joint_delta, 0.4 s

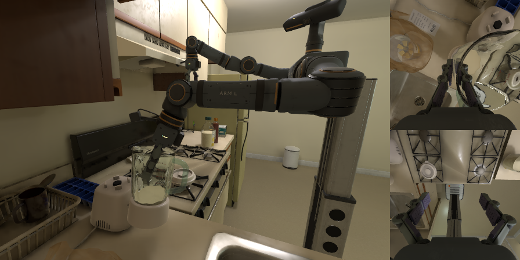R joints 98 -21 18 3 -115 22, 630 10 489, 0 0 -100, 0 -100 0, 106. L joints 0 77 87 67 -67 -152, 514 598 257, 38 18 -91, 47 -88 2, 10. Torso joints 936. Camera 232 966 479, 36 -91 -23, -93 -37 1

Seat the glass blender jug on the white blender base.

R477499541492480499501 L477530507536525512491
